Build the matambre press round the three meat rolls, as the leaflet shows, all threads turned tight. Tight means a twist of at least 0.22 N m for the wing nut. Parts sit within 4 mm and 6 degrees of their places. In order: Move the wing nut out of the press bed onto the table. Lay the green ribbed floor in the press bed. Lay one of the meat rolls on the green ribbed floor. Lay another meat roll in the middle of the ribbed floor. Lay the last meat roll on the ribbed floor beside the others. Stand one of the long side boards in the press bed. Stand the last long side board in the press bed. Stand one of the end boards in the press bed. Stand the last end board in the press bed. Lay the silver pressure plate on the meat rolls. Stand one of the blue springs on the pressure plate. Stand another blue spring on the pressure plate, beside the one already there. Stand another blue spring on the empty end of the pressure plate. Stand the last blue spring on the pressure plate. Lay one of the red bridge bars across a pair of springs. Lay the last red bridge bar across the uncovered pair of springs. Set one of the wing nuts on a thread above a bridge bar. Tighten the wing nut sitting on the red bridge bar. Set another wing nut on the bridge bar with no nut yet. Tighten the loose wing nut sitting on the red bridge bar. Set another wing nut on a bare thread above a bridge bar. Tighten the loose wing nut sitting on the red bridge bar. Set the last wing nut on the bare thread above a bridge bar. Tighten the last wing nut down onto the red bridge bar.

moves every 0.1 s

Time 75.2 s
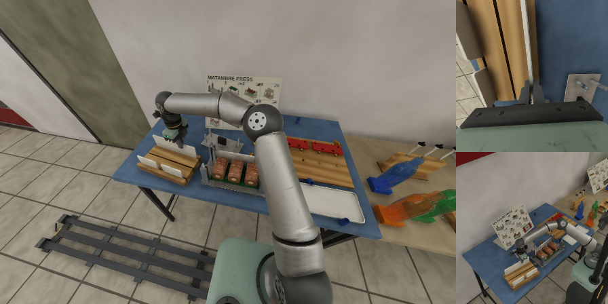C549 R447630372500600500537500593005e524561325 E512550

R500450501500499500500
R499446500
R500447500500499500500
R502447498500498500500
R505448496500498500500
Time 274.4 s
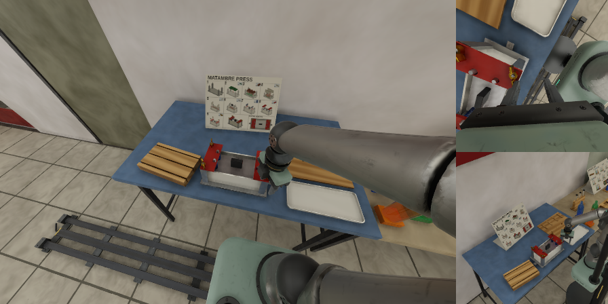C549 R535620315500600500530500405051e558519238 E512550

R503500521
R515500518
R522500511
R525500501
R521500492
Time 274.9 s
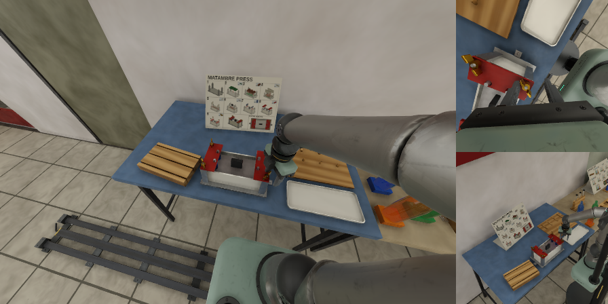C549 R543620321500600500531500405051e554518242 E512550

R511500484
R502500480
R491500480e514504483
R481500484
R476500494
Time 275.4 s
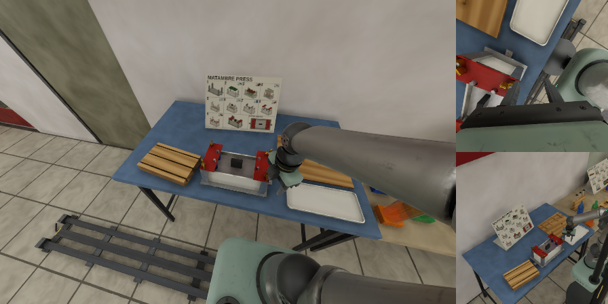C549 R542620313500600500530500405051e560520234 E512550

R476500503
R483500513
R492500519
R504500521
R515500518
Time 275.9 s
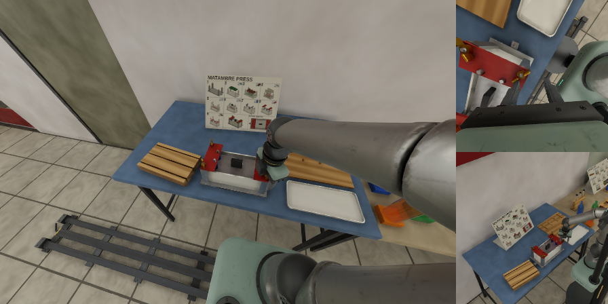C549 R536620319500600500531500405051e555518242 E512550

R522500510
R525500502
R521500492
R512500484
R501500480
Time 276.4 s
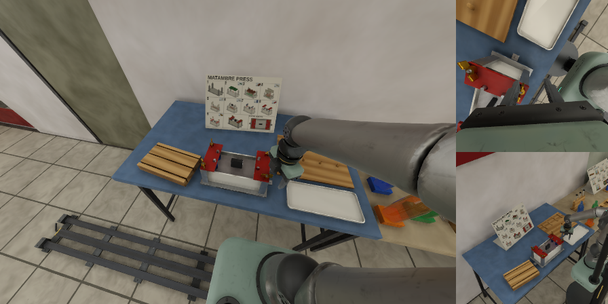C549 R546620318500600500531500405051e556519239 E512550

R491500479e514505483
R481500485
R476500494
R476500503
R482500512
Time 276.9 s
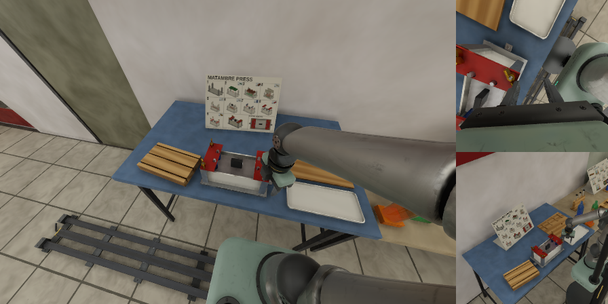C549 R537620313500600500530500405051e559519236 E512550

R494500519
R502500522
R501500521
R497500516
R503500510
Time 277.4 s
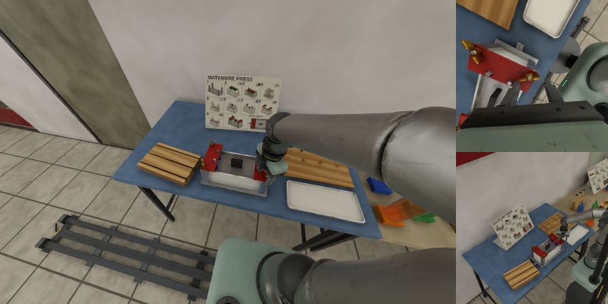C549 R535620323500600500531500405051e552518245 E512550

R511500505
R509500502
R503500501
hold
hold
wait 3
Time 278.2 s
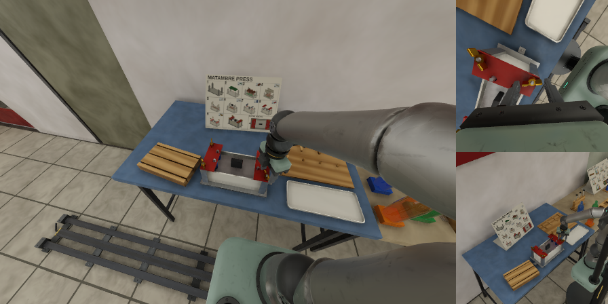C549 R538620324500600500531500405051e551518246 E512550

R500504500
R500508500500500500460
R500506500500500500460
R500504500500500500490
R500504500500500500490
R500504500500500500490
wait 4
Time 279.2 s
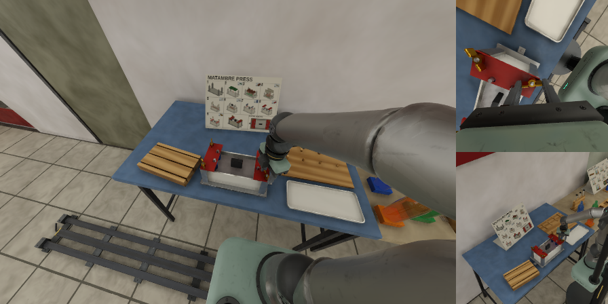C549 R538621324500600500531500405043e551518247 E512550

R500504500500516500500
R500504500500531500500
R500504500500532500500
R500504500500525500500
R500504500500518500500
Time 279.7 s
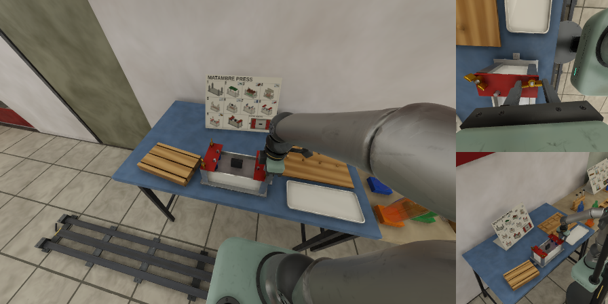C549 R538621324500600500487500401043e550518247 E512550

R500504500500513500500
hold
R500503500500504500500
hold
hold
R500503500500502500511
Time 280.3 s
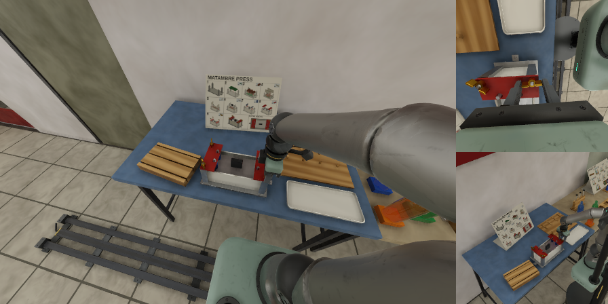C549 R538621324500600500480500402043e550518247 E512550

hold
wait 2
R500500500
hold
hold
R500486500
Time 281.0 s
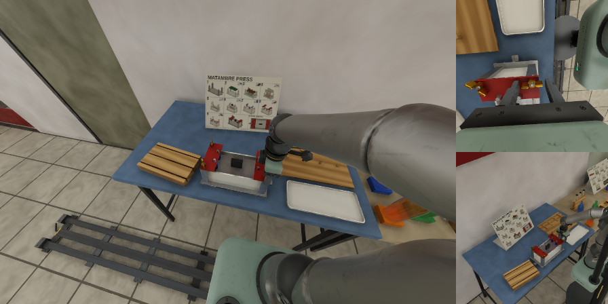C549 R538622324500600500478500402054e549518247 E512550

R501471498500500500530
R505463486e522504471
R509461474499500500540e529508460
R512462465500500500526e530512454
R513465461e528515452
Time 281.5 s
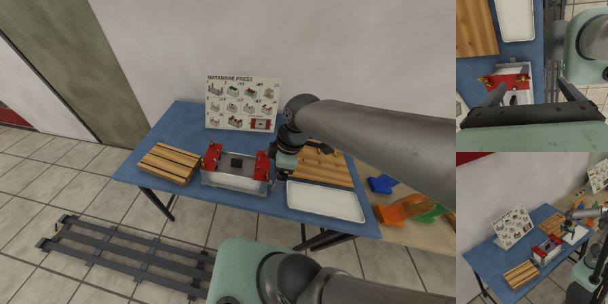C549 R541603314500600501478501402110e561521229 E512550

R513469461e524517457
R512473466e518517464
R508480476e511513476
R505488485
R502495493
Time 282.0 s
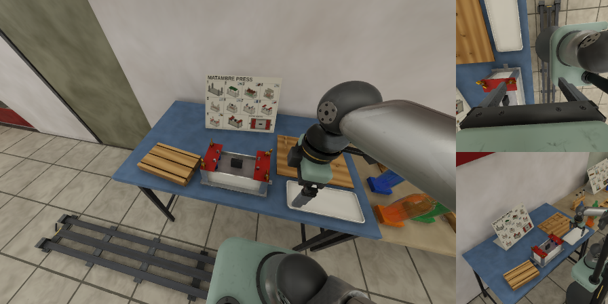C549 R547590299500600501478501402110e570529211 E512550

hold
R500500500499500500500
hold
hold
hold
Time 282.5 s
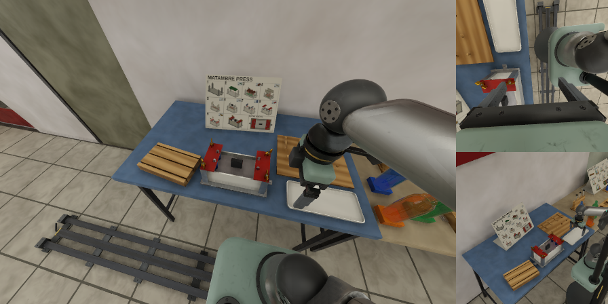C549 R547590298500600500478500402110e570529211 E512550

hold
hold
hold
hold
hold
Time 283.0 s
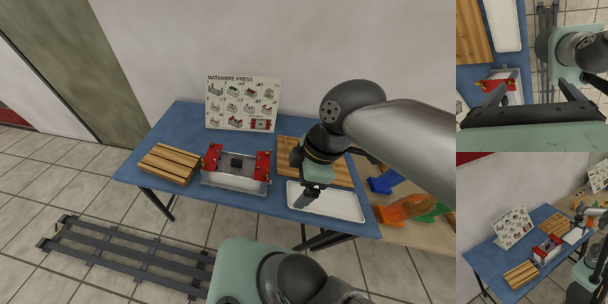C549 R547590298500600500478500402110e570529211 E512550

done
